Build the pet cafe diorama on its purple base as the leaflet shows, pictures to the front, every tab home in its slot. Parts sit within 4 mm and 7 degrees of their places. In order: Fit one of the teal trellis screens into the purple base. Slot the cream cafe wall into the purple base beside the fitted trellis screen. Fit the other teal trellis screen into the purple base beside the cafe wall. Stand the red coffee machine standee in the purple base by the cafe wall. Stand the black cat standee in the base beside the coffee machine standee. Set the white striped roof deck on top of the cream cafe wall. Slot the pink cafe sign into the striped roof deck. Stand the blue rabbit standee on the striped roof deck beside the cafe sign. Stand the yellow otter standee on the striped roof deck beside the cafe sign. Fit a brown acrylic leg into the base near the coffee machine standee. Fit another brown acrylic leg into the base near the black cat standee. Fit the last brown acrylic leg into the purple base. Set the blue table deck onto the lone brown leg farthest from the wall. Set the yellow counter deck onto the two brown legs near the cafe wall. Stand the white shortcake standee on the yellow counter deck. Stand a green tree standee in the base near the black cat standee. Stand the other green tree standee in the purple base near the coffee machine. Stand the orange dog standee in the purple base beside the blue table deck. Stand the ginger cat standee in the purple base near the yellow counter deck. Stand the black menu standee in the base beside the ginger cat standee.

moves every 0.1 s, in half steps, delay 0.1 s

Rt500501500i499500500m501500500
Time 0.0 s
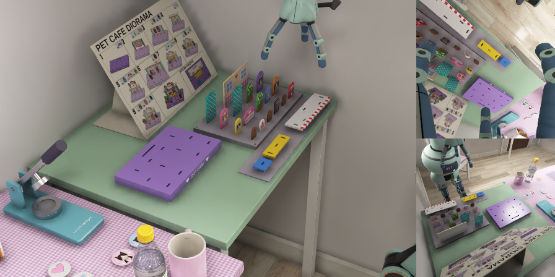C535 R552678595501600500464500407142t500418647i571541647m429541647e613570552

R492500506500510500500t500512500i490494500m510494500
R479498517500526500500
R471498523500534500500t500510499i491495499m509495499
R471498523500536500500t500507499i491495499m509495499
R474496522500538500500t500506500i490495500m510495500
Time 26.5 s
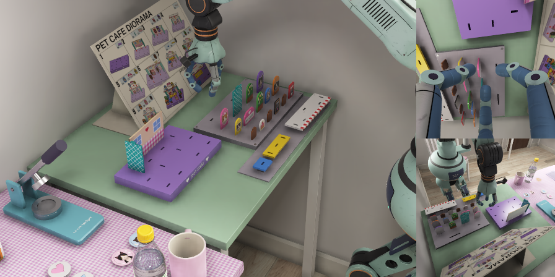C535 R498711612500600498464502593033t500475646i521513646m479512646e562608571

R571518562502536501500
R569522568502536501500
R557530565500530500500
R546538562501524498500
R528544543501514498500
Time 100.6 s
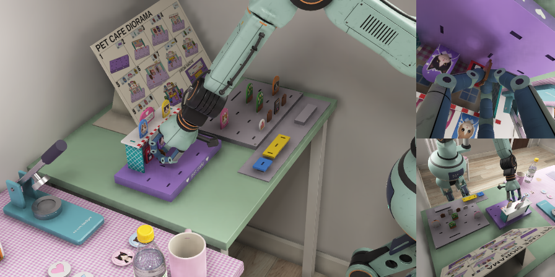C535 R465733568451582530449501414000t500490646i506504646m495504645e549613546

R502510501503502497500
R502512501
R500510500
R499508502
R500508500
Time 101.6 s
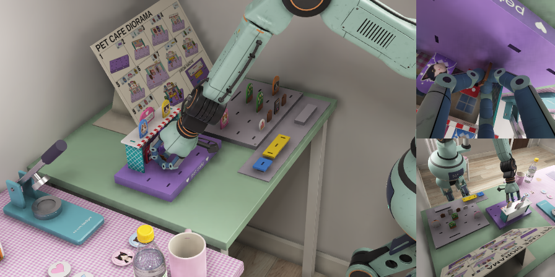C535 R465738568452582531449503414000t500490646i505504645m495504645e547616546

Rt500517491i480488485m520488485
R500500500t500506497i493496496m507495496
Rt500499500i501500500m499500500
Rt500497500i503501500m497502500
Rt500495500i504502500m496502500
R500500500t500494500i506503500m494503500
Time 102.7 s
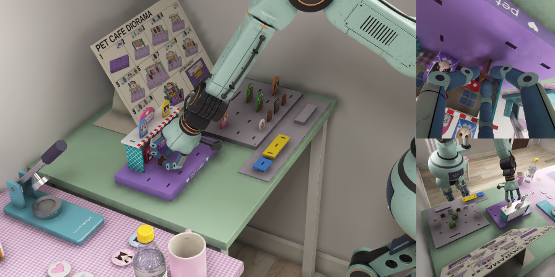C535 R468734567453582532447503415017t500482646i514508647m486508646e550612546

Rm499500500
hold
hold
R523482523500516500500t500497500i503501500m497502500
R544466545500532500500
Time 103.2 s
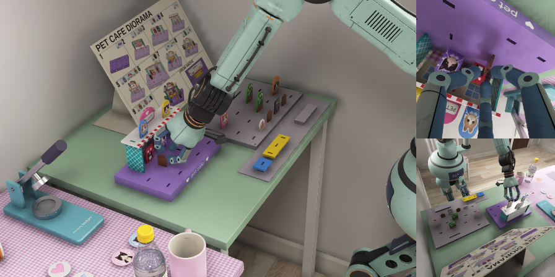C535 R470730567453582532447503416018t500483646i515509647m485508647e552609545

R554466554500538500500i502501500
R552478553500538500500
R550486552500538500500
R549490550500538500500
R547492548500538500500
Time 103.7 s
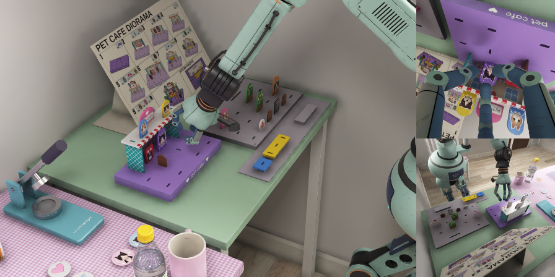C535 R484723581465582545422502437024t500480646i517510647m483510647e558603548

R547494548500538500500
R546496545501538498500
R548498546501538498500
R548500544500538500500
R547500541502538501500
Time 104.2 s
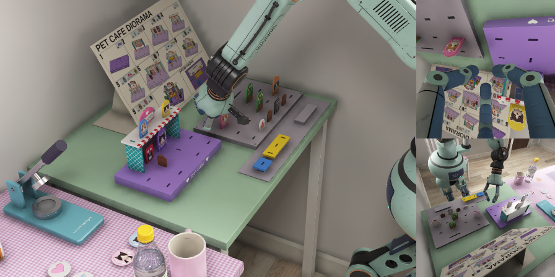C535 R497721594484582555405502468024t500480646i517510647m483510647e561601551

R549500542502538501500
R551504542500538500500
R553506543500538500500
R551506540500536500500
R553508541500538500500
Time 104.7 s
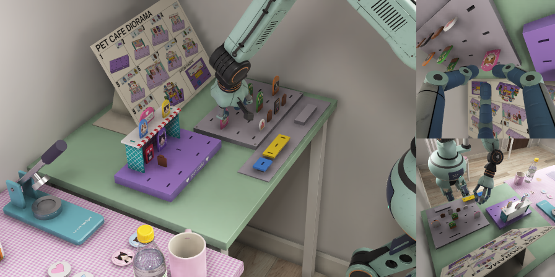C535 R511722605503582557400501503024t500480646i517510647m483510647e561602555

R557512542500538500500
R559518542500538500500
R562522541500538500500
R561532537500536500500
R558544532501532498500
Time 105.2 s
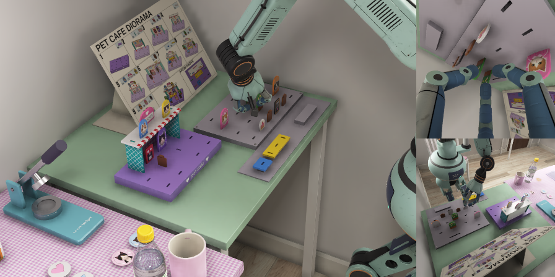C535 R528726616522582553407501538024t500480646i517510647m483510647e561604563

R543550526501520498500
R525548517
R512538511
R504528507
R501514504
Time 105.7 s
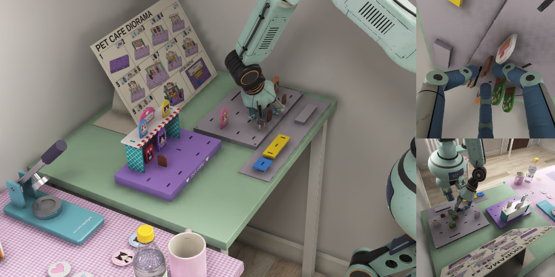C535 R538738622531582549414501552024t500480646i517510647m483510647e558612570

hold
hold
R501504498t500505500i495497500m504497500
R501506496
Ri495497500m504497500
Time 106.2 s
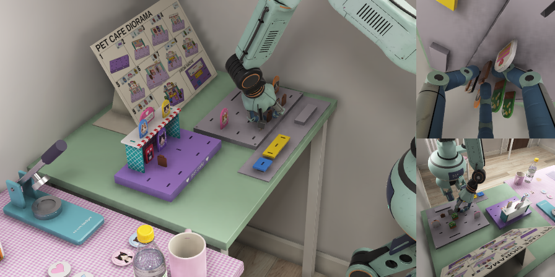C535 R538740623531582549414501552020t500482646i515509647m484509647e557613570

Rt500505500i495497499m505498500
Ri495497500m505498500
Rt500505500i495497500m505498500
Rt500505500i497499500m505497500
Rt500499500i500500499m505497500
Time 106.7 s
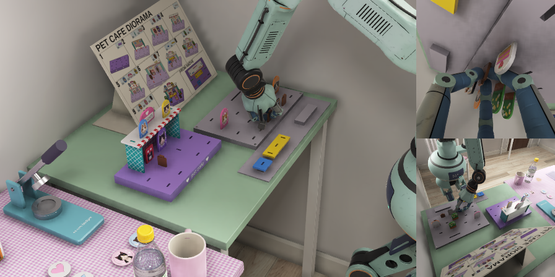C535 R538740622530582549414501551007t500488647i509505648m490506647e556613570

Rt500499499m505496499
Rt500507497i493495496m506495496
Rt500517492i482489489m515490489
Rt500524486i474484480m523486480
Rt500525485i473483478m525484478
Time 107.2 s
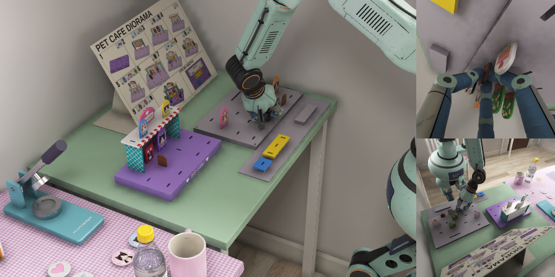C535 R538740622530582549414501551001t500490647i506505646m494504646e557613570

Rt500524485i475483479
Ri474484478
R500490500
R500480500
R497464497500498500500
R491452494500494500500m525484477
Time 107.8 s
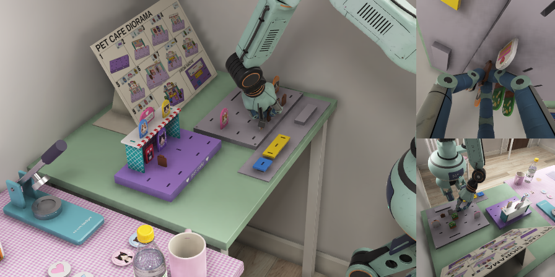C535 R538737622530582549414501551000t500491646i505505645m495504646e558610569

R477448484500482500500
R463450474500470500500
R454458469500464500500
R455470467500464500500
R454478469500464500500
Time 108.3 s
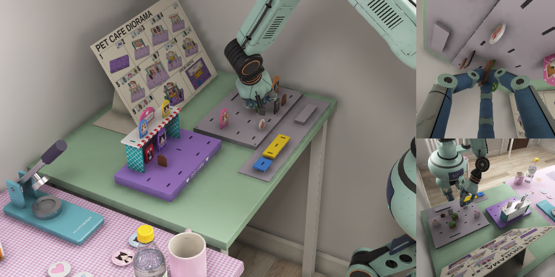C535 R531725618520582554406501533000t500491646i505505645m495504646e563603563

R455482467500464500500
R455482467502462501500
R457486468502462501500
R456490470500464500500
R456490472500464500500
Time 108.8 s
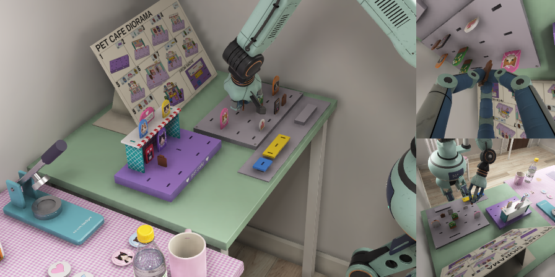C535 R518720609500581558400501499000t500491646i505505645m495504646e565598557

R456492470499462502500
R456492470499462502500
R458494470500464500500
R456496470500464500500
R454496471500462500500
